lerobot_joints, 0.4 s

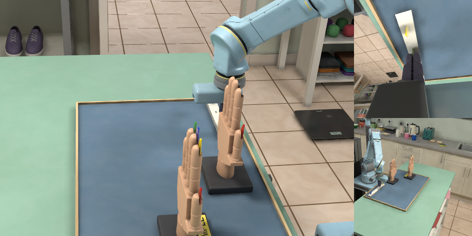R joints 18 16 -26 116 -7 59 -155, 374 -264 49, 0 1 -100, 100 0 0, 1. Torso joints 406. Camera 676 782 688, -15 -85 -51, -99 15 5
{"j1.pos": 18.3, "j2.pos": 15.7, "j3.pos": -26.1, "j4.pos": 115.7, "j5.pos": -6.6, "j6.pos": 59.2, "j7.pos": -155.2, "grip.pos": 2, "t1.pos": 406.2}

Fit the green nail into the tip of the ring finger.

{"j1.pos": 17.9, "j2.pos": 13.9, "j3.pos": -26.3, "j4.pos": 113.9, "j5.pos": -9.2, "j6.pos": 63.2, "j7.pos": -155.2, "grip.pos": 0, "t1.pos": 406.2}
